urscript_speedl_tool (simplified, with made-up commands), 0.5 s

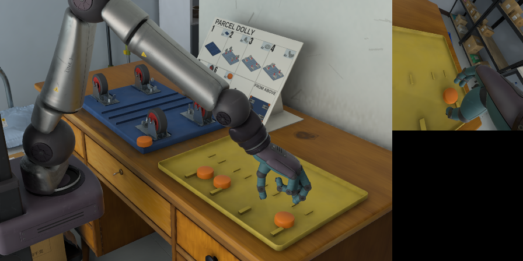R 184 590 879, -1 100 0, 99 1 -12, 55, tips 15 12 125, 24 82 125, 6 82 125, -10 40 66, -21 40 59. Base. Camera 661, 0 44 90, 100 0 0

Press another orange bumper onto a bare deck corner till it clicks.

speedl(in_tool([-0.008, 0.009, 0.022, 0.00, 0.00, -0.01]), a=5)
rq_move(110)
set_thumb([0.000, 0.000, 0.000])
set_index([0.000, 0.000, 0.000])
set_middle([0.000, 0.000, 0.000])
set_ring([0.000, 0.000, 0.000])
set_little([0.000, 0.000, 0.000])
set_base([0.000, 0.000, 0.000])
